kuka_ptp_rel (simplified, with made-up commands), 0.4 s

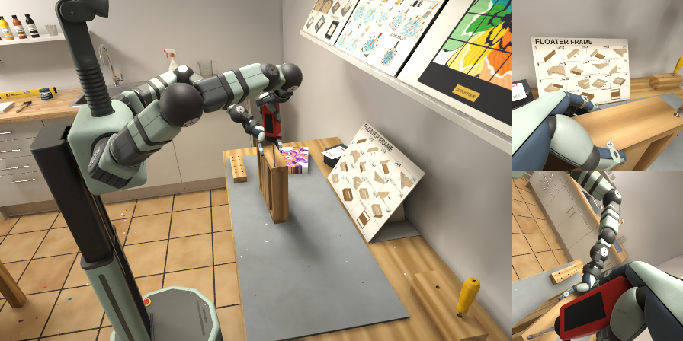R joints 137 32 43 73 13 -74 -94, 525 -144 428, 1 16 -99, -11 98 16, 25, tips -16 18 97, 17 51 103, 6 61 104, -12 60 102. L joints 105 28 62 94 14 1 -5, 568 -38 249, -15 -76 -63, -99 11 11, 50, tips 13 -7 105, 19 -71 105, 2 -68 105, -11 -68 102. Torso joints 833. Base. Camera 224 -1018 816, 24 82 -53, 95 -32 -7

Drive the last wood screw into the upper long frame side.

R: PTP_REL {A1 -0.08, A2 0.09, A3 -0.10, A4 0.18, A5 -0.08, A6 0.17, A7 -0.10}
R: GRIP(10.2)
L: GRIP(35.2)
